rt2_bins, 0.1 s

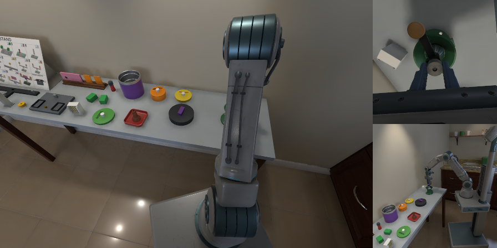R 520 -268 954, 0 1 -100, -73 68 0, 27. Base. Head -15 51. Camera -2 130 1515, 61 -16 -78, -26 -97 0

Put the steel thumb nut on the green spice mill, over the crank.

0 128 128 128 128 129 101 215 128 128 128 128 128
